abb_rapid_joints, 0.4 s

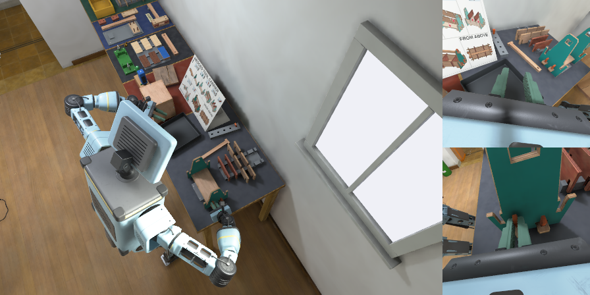R joints 91 74 -117 116 -36 25 -96, 350 -220 90, 14 81 -57, 99 -17 0, 8. L joints 60 97 -66 117 -26 27 -81, 421 367 237, 56 -68 -47, -77 -64 0, 30. Torso joints 486. Base. Camera 32 -696 1791, 30 38 -87, 78 -62 0
T_ROB_R: MoveAbsJ [90.9,74.1,-116.6,116.2,-35.5,24.6,-95.7], vmax, fine, tool0;
T_ROB_R: g_MoveTo 7.7;
T_ROB_L: MoveAbsJ [60.4,97.4,-66.5,117.0,-26.2,27.0,-80.6], vmax, fine, tool0;
T_ROB_L: g_MoveTo 30.0;
Set_torso [486.2];
Set_base [0.0,0.0,0.0];

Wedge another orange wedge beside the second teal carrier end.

T_ROB_R: MoveAbsJ [86.8,73.8,-113.3,114.7,-30.7,25.6,-101.8], vmax, fine, tool0;
T_ROB_R: g_MoveTo 0.0;
Set_base [0.1,0.1,0.0];
